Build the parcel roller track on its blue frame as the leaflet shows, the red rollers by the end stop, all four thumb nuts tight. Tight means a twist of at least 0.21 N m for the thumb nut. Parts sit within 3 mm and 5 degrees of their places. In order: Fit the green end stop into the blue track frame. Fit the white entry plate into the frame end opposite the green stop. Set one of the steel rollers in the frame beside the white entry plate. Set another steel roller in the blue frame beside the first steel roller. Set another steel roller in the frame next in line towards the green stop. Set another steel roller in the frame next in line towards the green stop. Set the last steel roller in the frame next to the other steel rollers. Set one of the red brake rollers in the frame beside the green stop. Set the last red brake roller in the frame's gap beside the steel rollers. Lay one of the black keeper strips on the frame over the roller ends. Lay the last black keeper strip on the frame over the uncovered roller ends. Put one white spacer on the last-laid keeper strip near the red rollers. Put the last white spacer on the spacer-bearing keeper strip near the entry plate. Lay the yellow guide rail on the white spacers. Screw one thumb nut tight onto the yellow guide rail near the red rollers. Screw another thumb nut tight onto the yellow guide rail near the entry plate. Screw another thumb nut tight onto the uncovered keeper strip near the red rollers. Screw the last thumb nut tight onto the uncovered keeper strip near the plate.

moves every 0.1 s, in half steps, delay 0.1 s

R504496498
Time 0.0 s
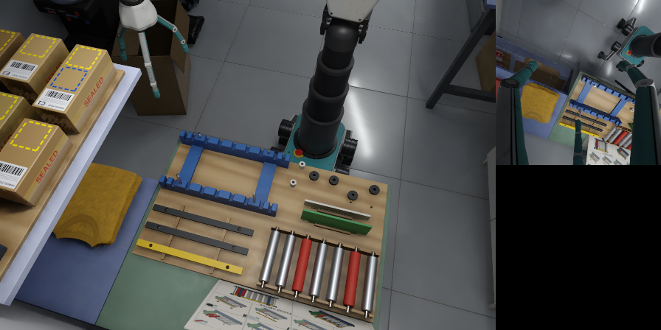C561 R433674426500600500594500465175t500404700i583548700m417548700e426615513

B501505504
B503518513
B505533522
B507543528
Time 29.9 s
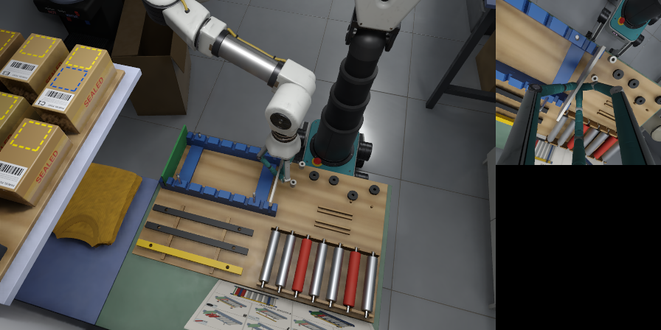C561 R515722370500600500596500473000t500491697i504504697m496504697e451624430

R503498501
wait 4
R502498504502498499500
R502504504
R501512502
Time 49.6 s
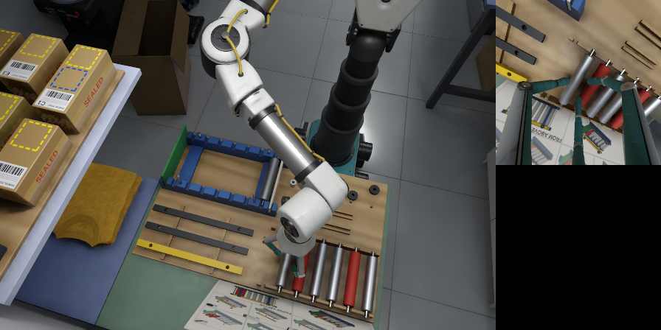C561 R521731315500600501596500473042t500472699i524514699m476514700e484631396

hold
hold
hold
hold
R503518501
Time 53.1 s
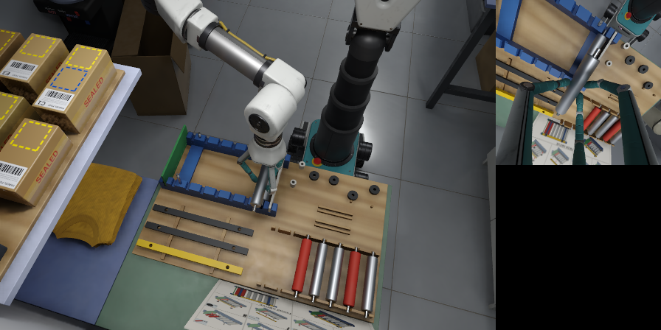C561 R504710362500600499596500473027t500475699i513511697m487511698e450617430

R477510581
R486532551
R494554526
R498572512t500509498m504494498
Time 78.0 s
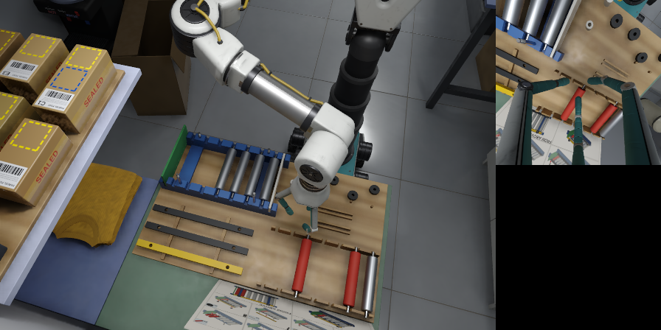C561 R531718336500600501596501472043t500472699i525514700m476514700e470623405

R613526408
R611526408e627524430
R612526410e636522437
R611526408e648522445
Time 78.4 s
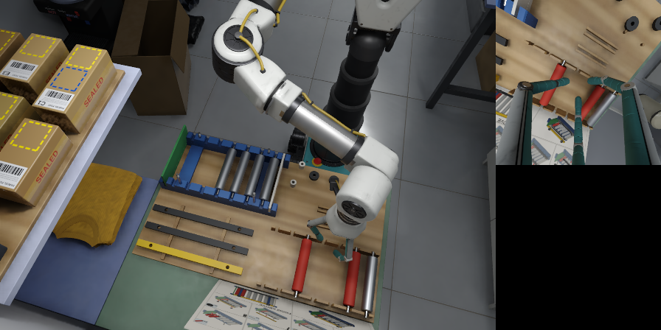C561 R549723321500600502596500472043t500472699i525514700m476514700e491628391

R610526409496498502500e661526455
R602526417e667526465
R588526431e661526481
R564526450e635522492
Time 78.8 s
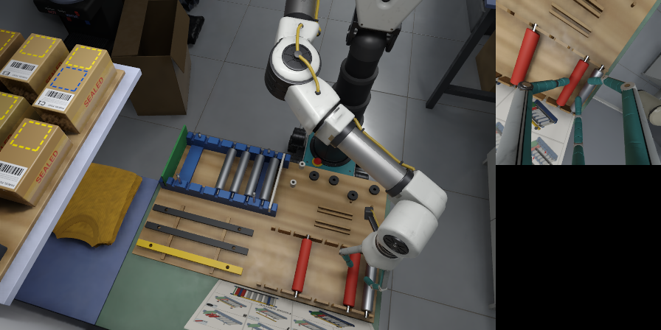C561 R567728306500600501596501473043t500472699i525514700m476514700e518632382

R541524468e604520500
R520518485e560514503
R508508494e530508505
hold
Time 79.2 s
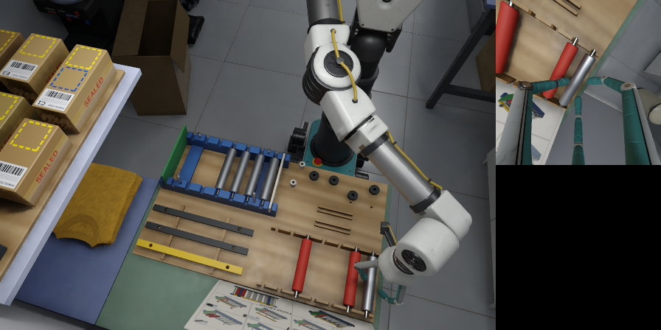C561 R574732300500600501596501473043t500472699i525514700m476514700e537635381

hold
hold
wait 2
R502516504
R502534504
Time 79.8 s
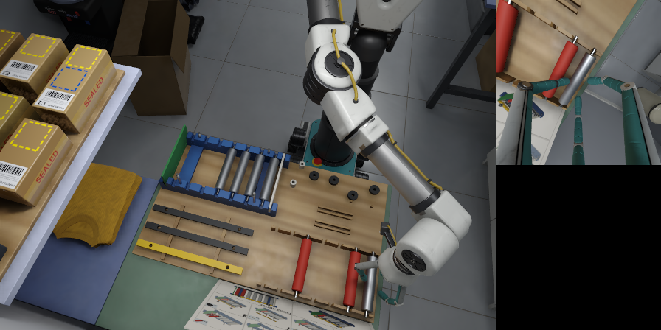C561 R574732300499600500596501473043t500472699i525514700m476514700e537636382

R502544504
R500538504
R502524504
hold
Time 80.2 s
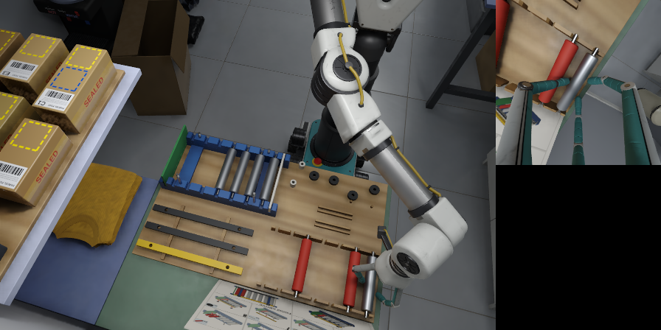C561 R574738300500600500596500473043t500472699i525514700m476514700e543639383

hold
hold
R500498504
hold
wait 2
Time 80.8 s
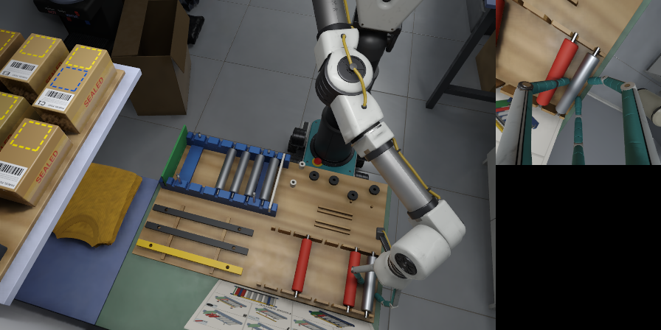C561 R574740300499600500596501473043t500472699i525514700m476514700e545640383

R500496506
hold
hold
R500496504499500498500
hold
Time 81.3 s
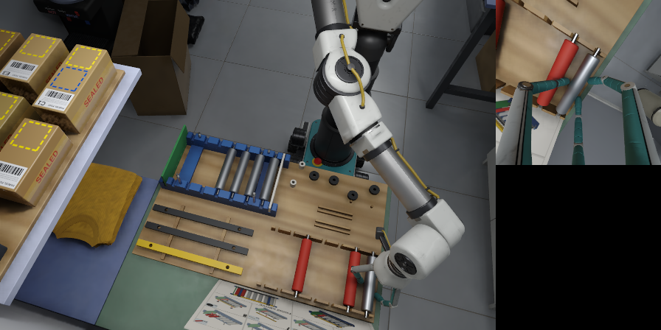C561 R574740300499600500596501473043t500472699i525514700m476514700e544640383

hold
hold
hold
hold
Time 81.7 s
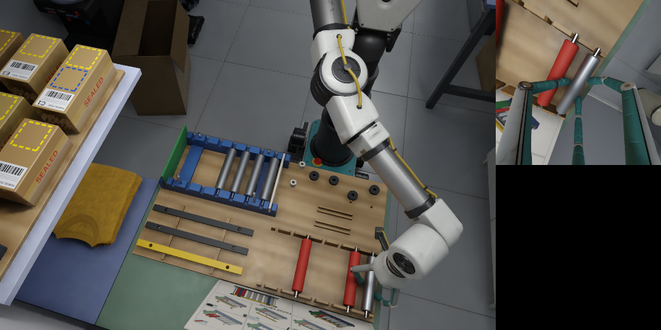C561 R574740300500600500596500473043t500472699i525514700m476514700e542640383

Rt500505500i495497500m505497500
hold
hold
Rt500503499i496498499m504497498
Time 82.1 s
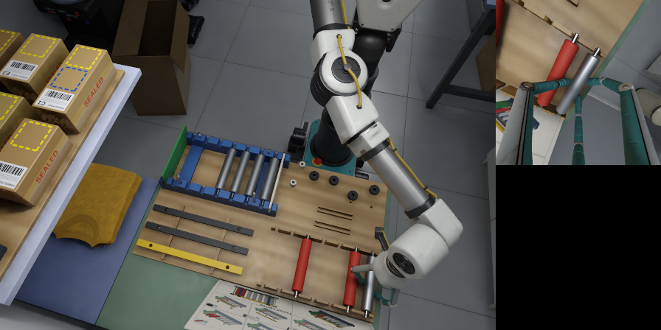C561 R574740300500600500596500473037t500475700i521513700m479513700e542640383

Rt500507497i492495496m509494496
Rt500508497m509494496
R502488506t500510497i492494497m509493497
R502472506t500510498
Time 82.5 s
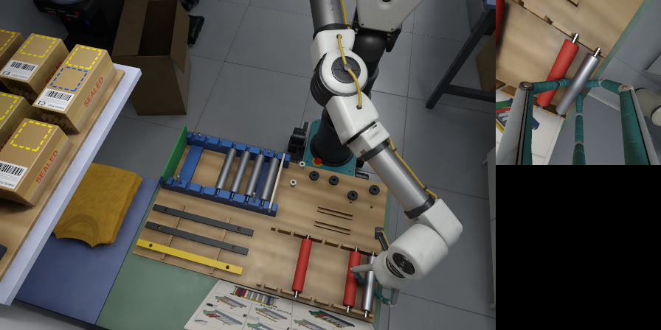C561 R574740300500600500596500473029t500475699i516512697m485512698e542640383

R500454504
R497438508
R483434518e429462490
R465440532e400464498
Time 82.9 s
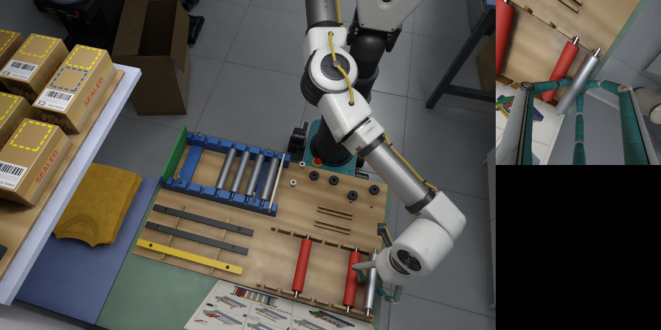C561 R573733300500600500596500473027t500476699i514512697m486512698e536638382

R439450551e369468509
R415458572e345472523
R398462588e334472538
R388464596e339472549
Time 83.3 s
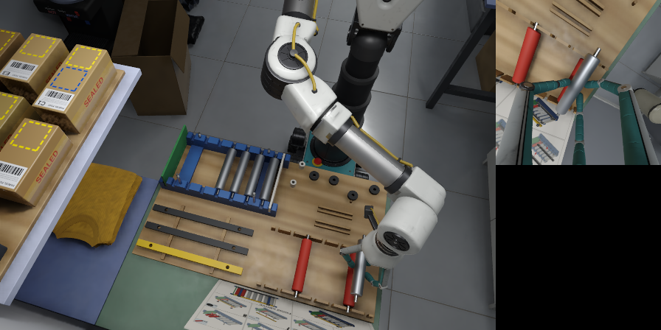C561 R563725308500600499596500473027t500476699i514512697m486512698e515632383

R383466598e348474561
R383464598e358474570
R383464598e366472579
R384464598
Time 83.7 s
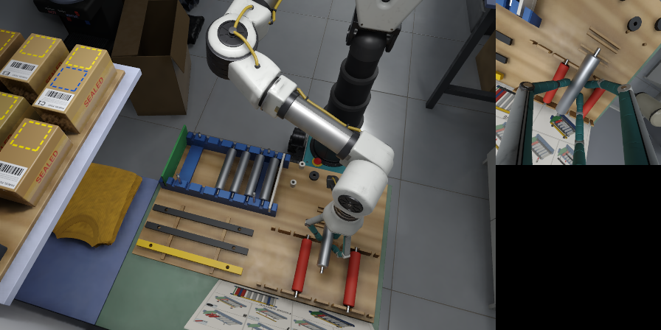C561 R543720324500600499596499473027t500476699i514512697m486511698e488627393

R384464598
R384466598
R384466598
R384468596e408474612
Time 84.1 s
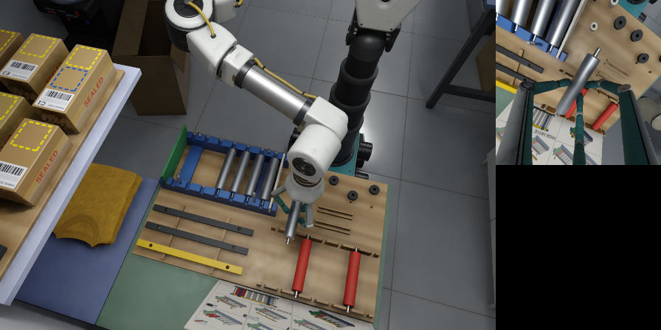C561 R523714340500600499596499473027t500476699i514512697m486511698e467623408

R384472598e416476617
R384482598e426480619
R384494598e433484625
R384504598
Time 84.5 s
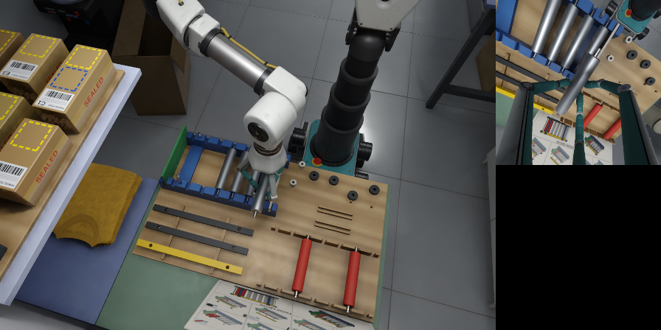C561 R503710356500600499596499473027t500476699i514512697m487511698e452619428

R384516598
R384528598
R389538593
R399544585
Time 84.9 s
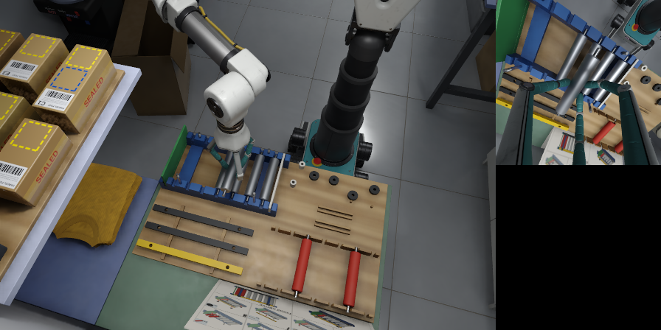C561 R483714372501600499596499473027t500476699i514512697m487511698e443618449

R421546570
R443546550
R467542531501500502500
R485536515
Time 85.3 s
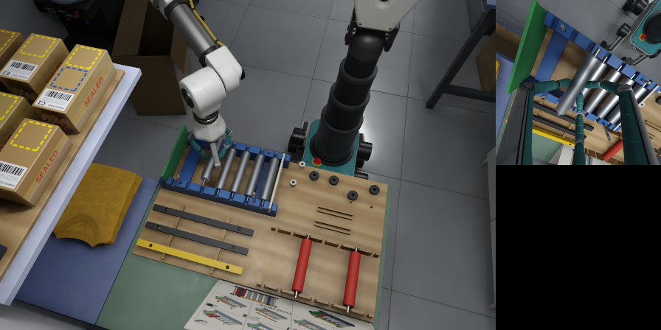C561 R469722383501600500596499473027t500476699i514512697m487511698e440619465

R496524506
R501512502
hold
hold
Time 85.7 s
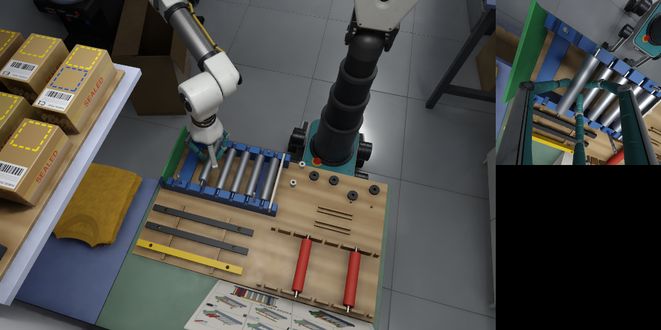C561 R468726384500600500596500473027t500476699i514512697m487511698e440621466

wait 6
R504496498
hold
hold
hold
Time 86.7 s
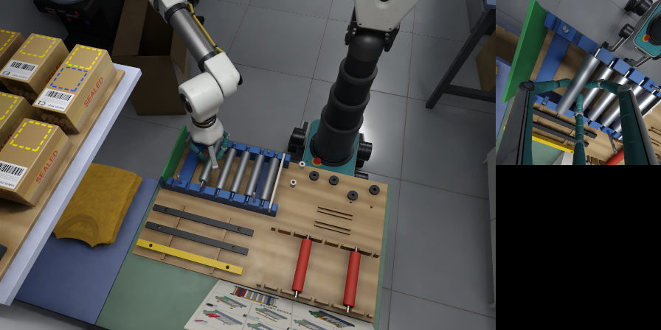C561 R468727384500600500596500473027t500476699i514512697m487511698e440621465

hold
R504502500498500501500
R504506498
R504508498
R502508499498500501500
R503510501e500498500
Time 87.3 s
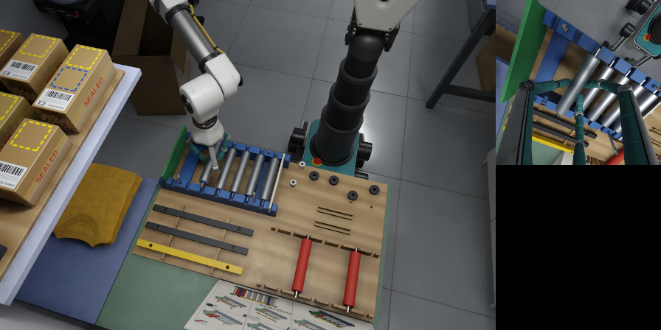C561 R468728384500600499596500473027t500476699i514512697m487511698e440621465

R503512501e500496496
R503514501e501500493
R503516501
R503516501
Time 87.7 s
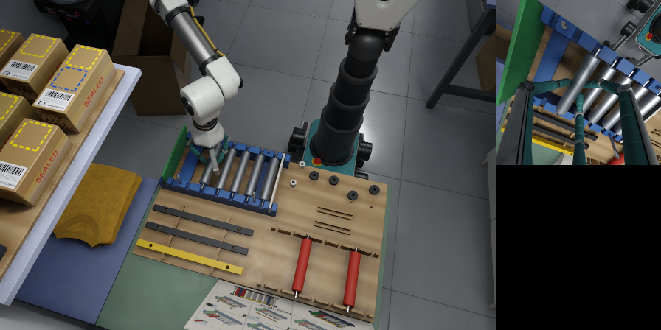C561 R468730383500600499596500473027t500476699i514512697m487511698e440621464

R503512501
R503506501
hold
hold
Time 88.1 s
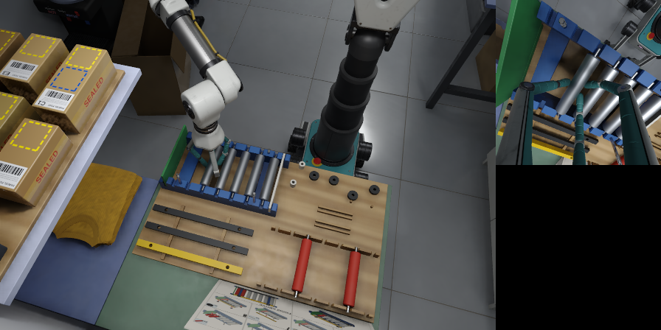C561 R468733383500600499596500473027t500476699i514512697m487511698e440622463

hold
Rt500509498
Rt500506499i500496500m500496500
Rt500501500i506500501m494500501
R503494501500502500500t500497500i510502502m490502502
R503482501t500497500i510502502m489502501
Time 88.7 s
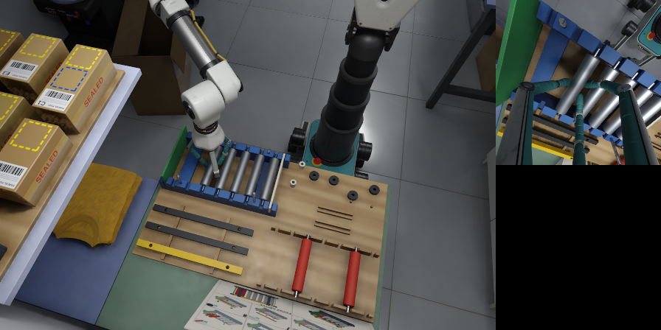C561 R468733383500600499596500473031t500475699i516512698m484512698e440622463

R503468501i508502501m491502501
R503454501i503501500m497501500
R506446498i500501500
R513446490i499500500m502500500
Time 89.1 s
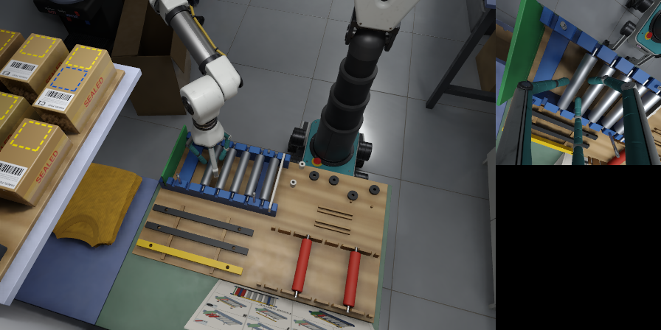C561 R468728383500600499596500472045t500472699i526514699m474514700e440621464

R525452477
R544456454
R560460432
R579460413
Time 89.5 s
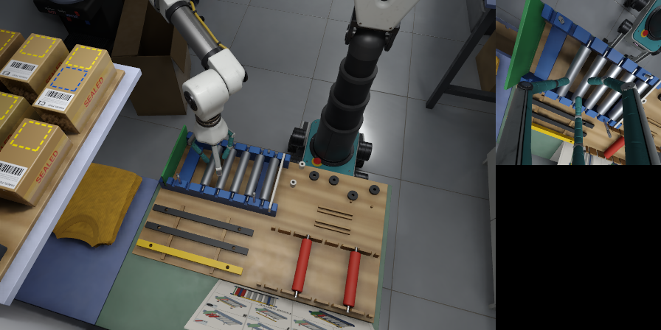C561 R472720379500600499596500472043t500472699i525514699m476514699e440619462

R590462402e527496387
R595464396e536496379
R596468393e543492378
R596478393500498500500
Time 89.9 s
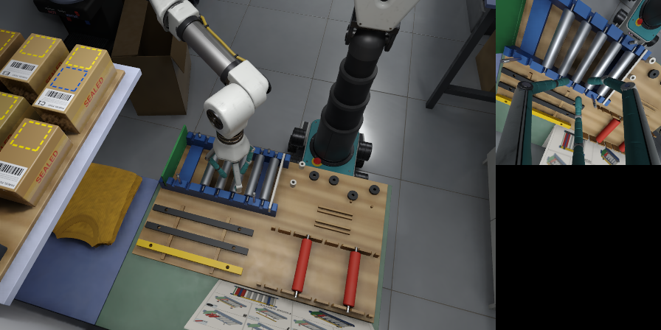C561 R487715362500600499596500472043t500472699i525514699m476514699e445619444

R597490395
R597506395
R597520395
R597532395500500500500
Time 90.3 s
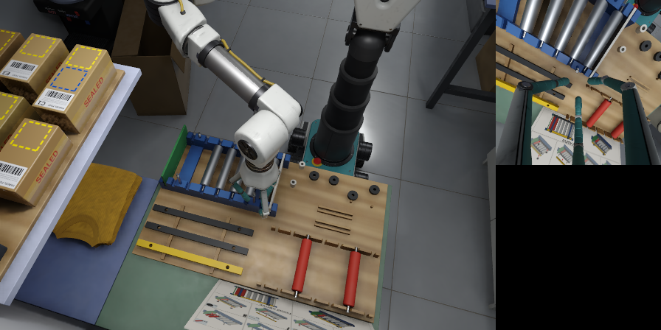C561 R503714344500600500596500473043t500472699i525514699m476514699e455619423

R596538393e597530395
R596542393e606528400
R594542396
R585544408
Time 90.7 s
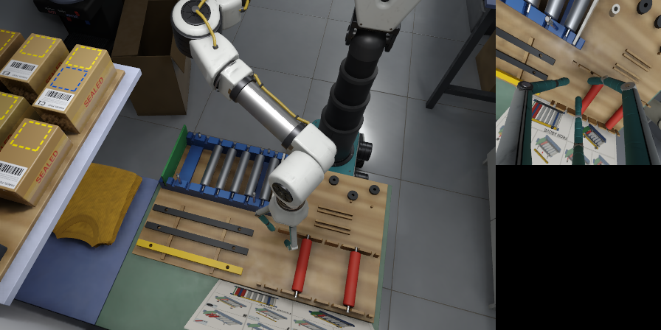C561 R518721326500600501596500473043t500472699i525514699m476514699e471624405

R574544422
R554544443
R537542463
R520528481
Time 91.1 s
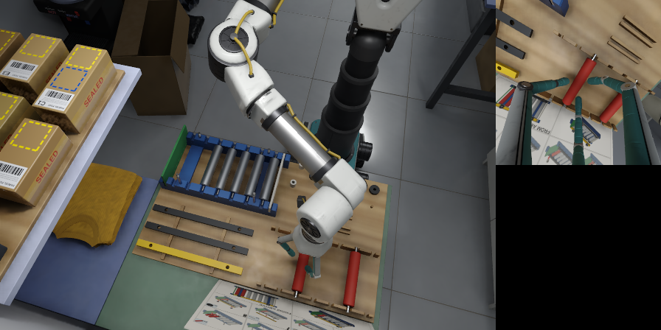C561 R530728313500600501596500473043t500472699i525514699m476514699e488630393

hold
hold
hold
hold
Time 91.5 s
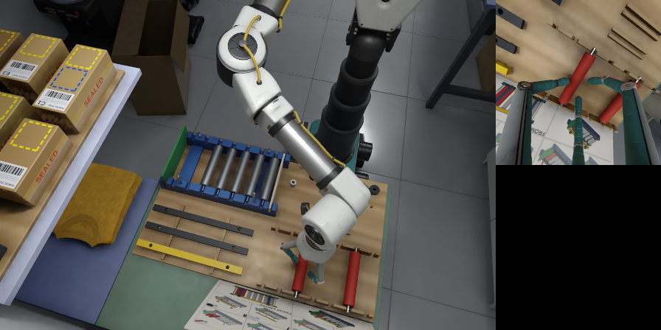C561 R531731311500600500596500473043t500472699i525514699m476514699e492632391

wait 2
R502516504
R500534504
R500546504
R502540504
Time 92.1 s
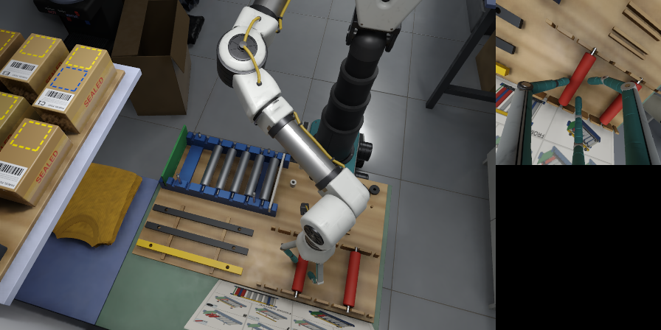C561 R531734312500600500596500473043t500472699i525514699m476514699e493634391

R503526501
hold
hold
hold
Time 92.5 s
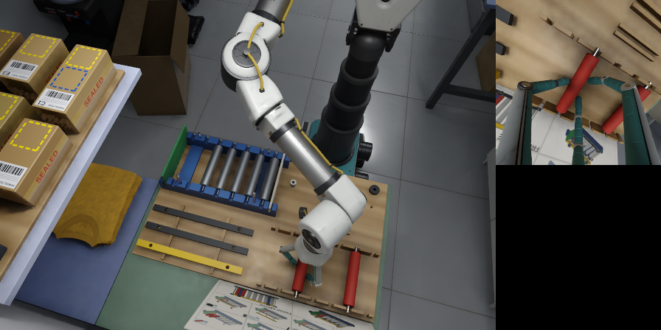C561 R531739312500600500596500473043t500472699i525514699m476514699e495637392

hold
Rt500505500i496497500m504497500
hold
Rt500505500i496497500
Rt500503499i497498499m503498499
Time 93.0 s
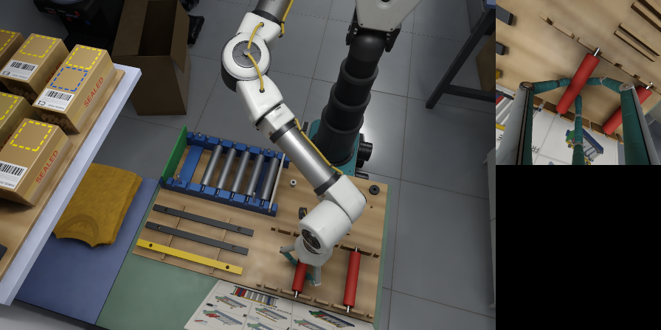C561 R531740312500600500596500473038t500474700i522513700m478513700e494637392

Rt500507498i492495497m509495497
Rt500508497i491494496m510494496
R503488503t500510497i491494497m509493497
R503472503t500509498m507494498e496482495
R502452504
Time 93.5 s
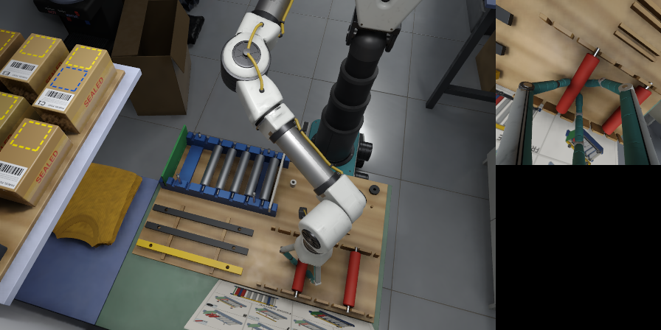C561 R531739312500600500596500473030t500475699i517512698m484512698e494637392

R498434505501500502500
R487424516502500504500
R470422532504500509500
R447422554504500516500
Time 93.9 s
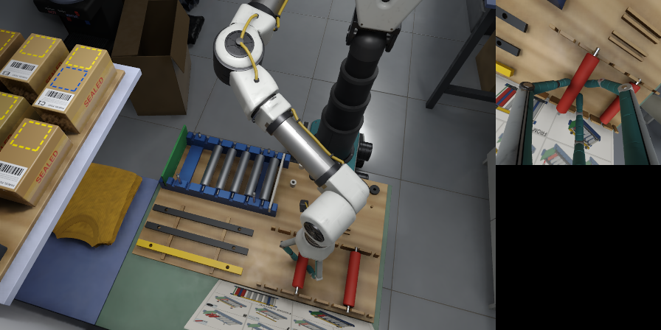C561 R530729313499600500596501473029t500475699i516512698m485512698e491632392

R425424576507500521500e428442536
R410426591508500525500
R403428601510500528500
R400440604510500528500
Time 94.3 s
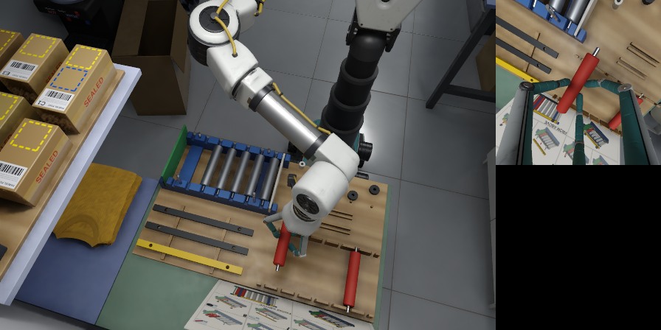C561 R516717325487599503595513473029t500475699i516512698m485512698e479622397

R398458605510500530500
R396476606510500530500e439474558
R396488606510500530500e444480558
R398496605510502530500e448488558
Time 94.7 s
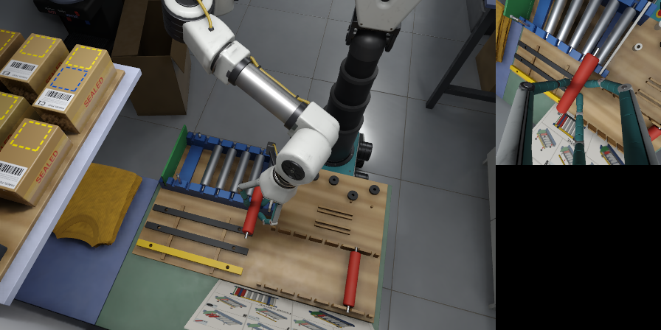C561 R498710343470595507592530474029t500475699i516512698m485512698e467616407

R398500605510502530500e451492559
R398502605510502530500e454496560
R396502606510500530500e452498567
R396502606510500530500i496494499m504493498e455500568
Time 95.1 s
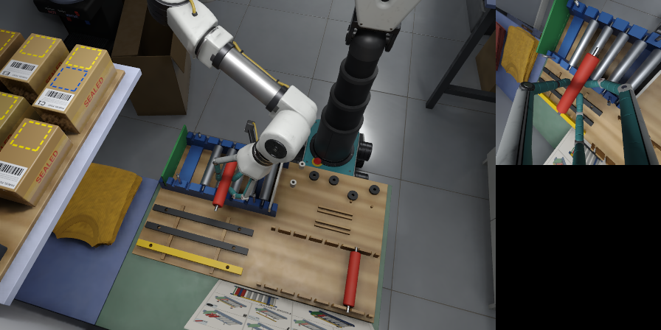C561 R479710361455588512585547476029t500476699i515512698m486512698e458614417

R396502604510500530500e456502572
R399502602510500528500e463504567
R404502598510500528500
R417506588506500526500
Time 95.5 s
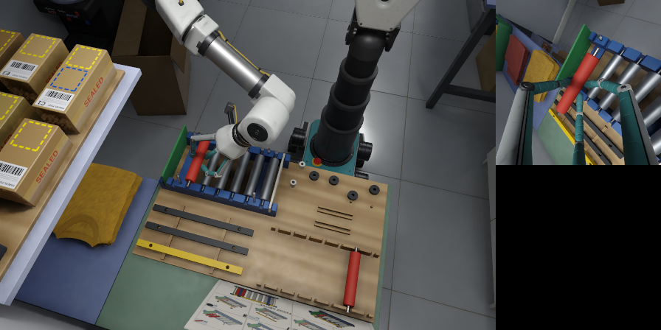C561 R460710378441579516576561479028t500476699i515511698m486512698e451614429

R434510571507500521500
R455514549504500514500
R477520527
R492518512502500504500
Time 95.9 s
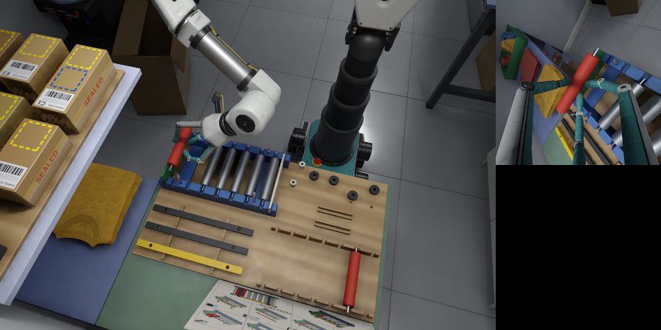C561 R448712389433572518569570481028t500476699i515511698m486512698e447616438

R500512504t500509498i497493498m503493499
hold
hold
Ri496495498m504494498
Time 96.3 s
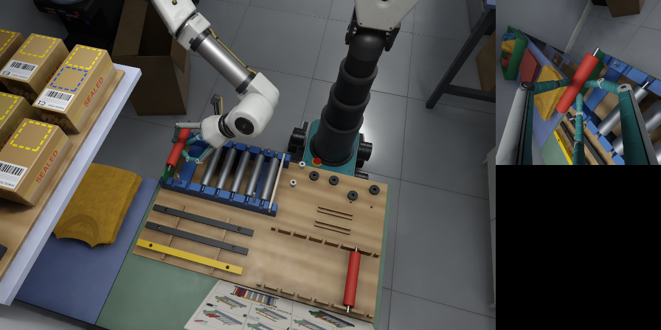C561 R447714390432571519568571481028t500475699i515511698m486512698e447617438

hold
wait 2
R504500500498500501500
R504504498
R504514498499502503500
